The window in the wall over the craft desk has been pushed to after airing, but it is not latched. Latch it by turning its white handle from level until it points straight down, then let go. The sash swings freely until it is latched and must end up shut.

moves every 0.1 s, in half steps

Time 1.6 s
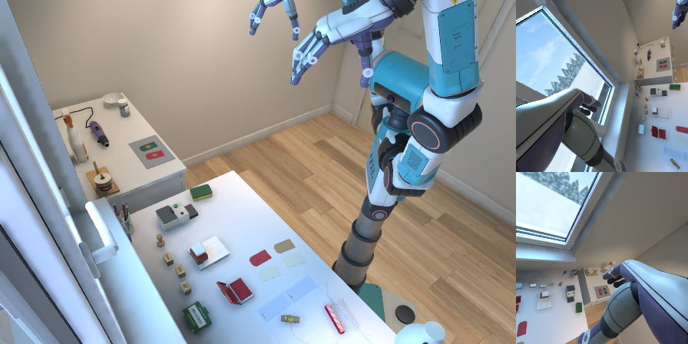C542 R514582479500600500401500515093t515490622i521603619m504605623r487605619l472601598e585586519 L534565385500600500599500485093t515510622i521397619m504395623r487394619l472399598e594587390

hold
L496504499499498504500t500496500i500503501m500504500r500504500l500502501
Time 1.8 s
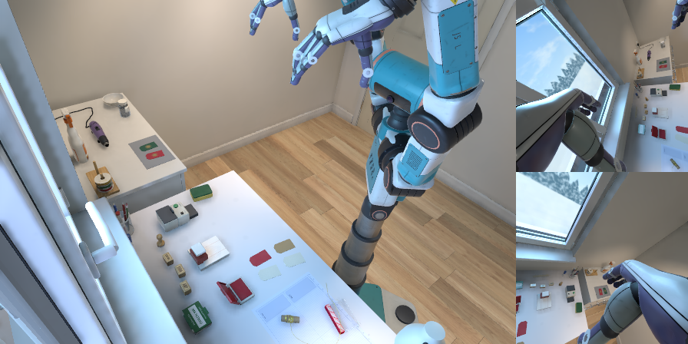C542 R514582479500600500401500515093t515490622i521603619m504605623r487605619l472601598e585586519 L533565385499600500599501485093t515510622i521397619m504395623r487394619l472399598e593587390

L488510500498496512500t500493500i500506502m500507500r500507500l500505503
R502498500 L475524495495494521500t500490500i500509503m500510500r500510500l500507504
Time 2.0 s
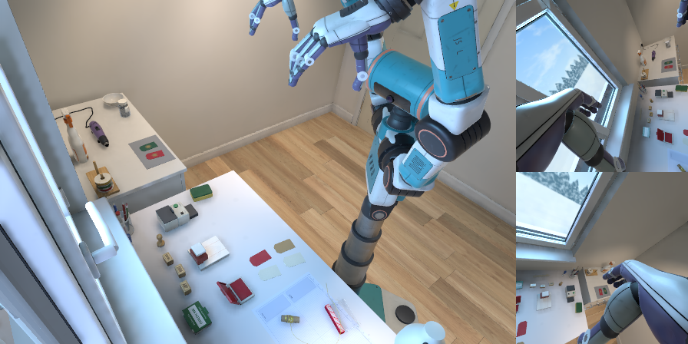C542 R514582479500600500401500515093t515490622i521603619m504605623r487605619l472601598e585586519 L531566384493600498599506487090t515505622i521401620m504400623r488400620l472402600e596589386

L461540493492490529500t500489500i500510503m500511500r500511500l500506503
L449550494492490535500t500489500i500511502m500511500r500511500l501507503
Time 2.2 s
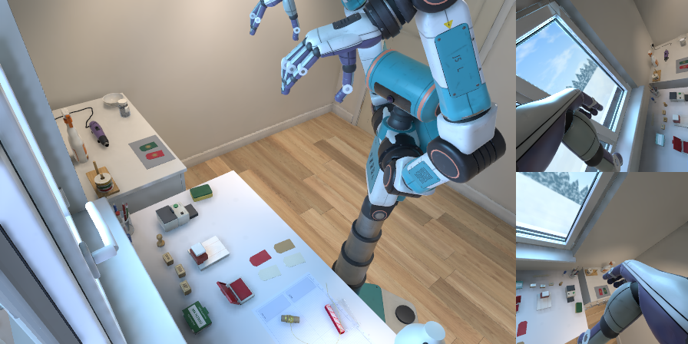C542 R514582479500600500401500515093t515490622i521603619m504605623r487605619l472601598e585586519 L526572383482598494598518491077t515498622i521407622m504407623r488407620l472406602e601594377

L445550497493490537500t500489500i500511501m500511500r500511500l501508503
L443550497492488535500t500490500i500511501m500511500r500511500l501509503
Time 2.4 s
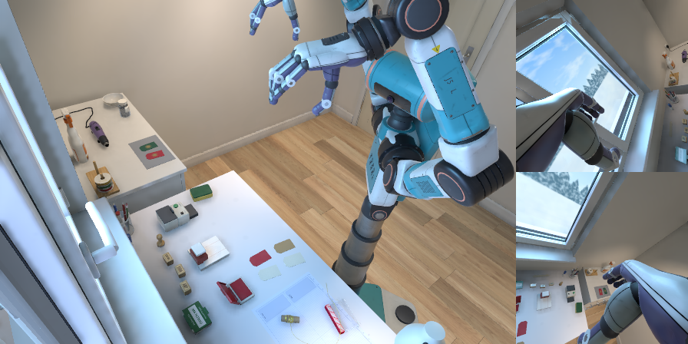C542 R514582479500600500401500515093t515490622i521603619m504605623r487605619l472601598e585586519 L519577383469594490595531494063t515492622i521414623m504413623r488413620l472411604e604601369

L445550497490490535500t500493500i500506500m500511500r500510500l500510503
L445550495490490535500t500494500i500506500m500505500r500504500l500508502
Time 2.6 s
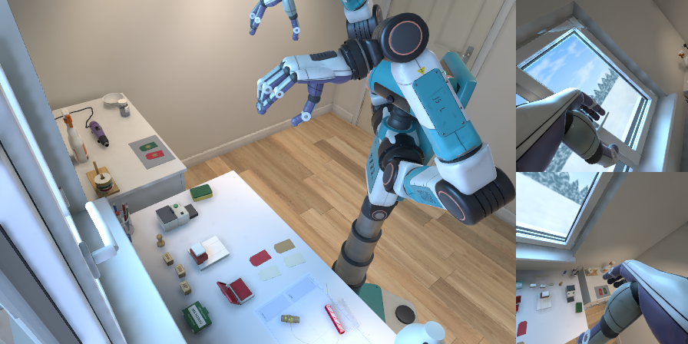C542 R514582479500600500401500515093t515490622i521603619m504605623r487605619l472601598e585586519 L512583382457589485590543497053t515487622i521419623m504420623r488419620l472417606e605608363

L445550493492490535500t500495500m500504500r500504500l500502501
L442550491492490535500t500501500l500502501
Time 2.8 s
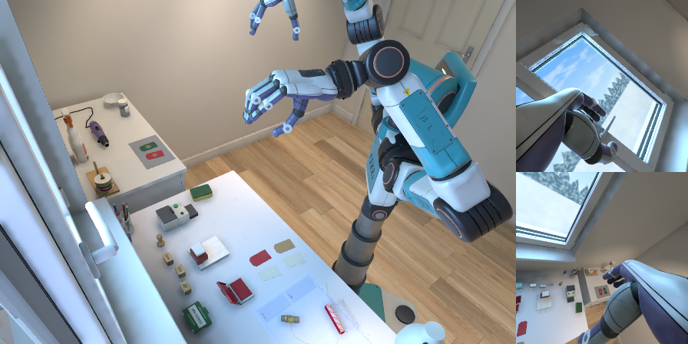C542 R514582479500600500401500515093t515490622i521603619m504605623r487605619l472601598e585586519 L505588381446582481583555499048t515484622i521421623m504421623r488421620l472418606e605614358

L442550491490490535500t501488498i500510500m500507499
L442548491490490535500t500502500i500501500m500501500
